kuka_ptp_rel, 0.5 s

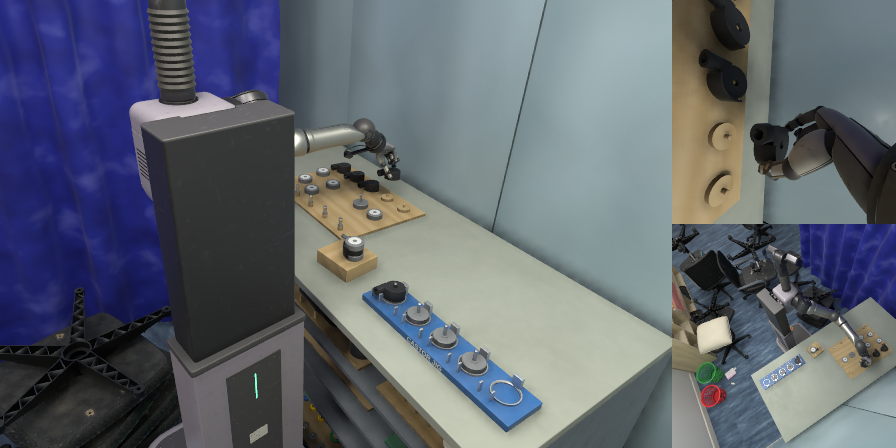R joints 49 31 -84 69 -46 46 127, 179 -744 109, -44 -24 -87, 47 -88 0, 32, tips 13 9 105, 13 69 105, 5 38 53, -8 36 47. Torso joints 811. Base. Camera -797 359 763, 64 -57 -51, -65 -76 4

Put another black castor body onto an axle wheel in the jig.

PTP_REL {A1 0.00, A2 0.02, A3 -0.02, A4 -0.11, A5 -0.10, A6 -0.05, A7 0.11}
GRIP(16.4)
SET_base({forward 1.0, left -0.9, turn_left -0.07})
